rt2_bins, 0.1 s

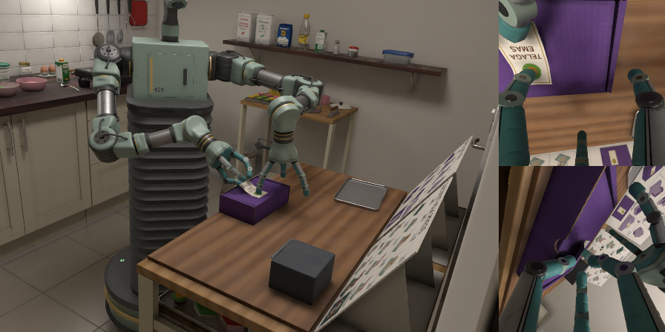R 520 198 926, 65 60 -47, 33 33 88, 22, tips 0 -19 146, 16 10 146, -17 9 147. L 548 319 912, -2 10 -99, -95 32 5, 142, tips 0 83 147, 71 -40 146, -71 -41 147. Base. Camera 1716 -111 1454, -90 24 -37, 23 97 8

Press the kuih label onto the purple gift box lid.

0 127 127 128 128 128 128 214 128 128 128 128 128 128 128 128 128 128 128 128 128 128 128 0 128 128 128 128 128 128 128 128 128 128 128 128
